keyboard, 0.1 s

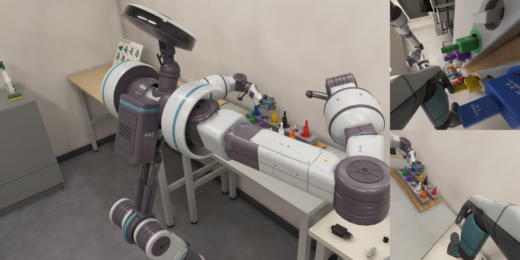R 467 684 1109, 0 100 0, 54 0 84, 15, tips 25 33 133, 26 83 135, 9 54 93. L 373 859 1711, 93 34 -11, 12 0 99, 14, tips 24 -34 133, 25 -83 135, 9 -54 93. Base. Camera 1008, -5 50 87, 100 9 0

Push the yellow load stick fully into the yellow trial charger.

L> a5 r16 q1 j1 x1
